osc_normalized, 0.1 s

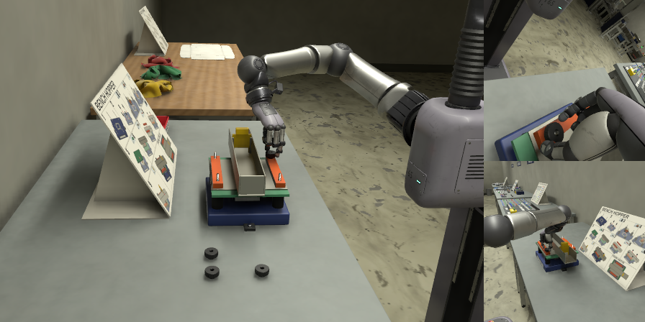R 408 -175 116, 0 -1 -100, -38 92 -1, 20, tips 13 17 105, 13 62 105, 5 36 62, -8 34 55. Base. Camera 617 876 522, -12 -92 -38, -99 11 4

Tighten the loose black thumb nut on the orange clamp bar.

[0.007, 0.001, -0.010, 0.008, 0.004, 0.220, 0.51, 0.000, 0.000, 0.000, 0.000, 0.000, 0.000, 0.000, 0.000, 0.000, 0.000, 0.000, 0.000, 0.000, 0.000, 0.000]
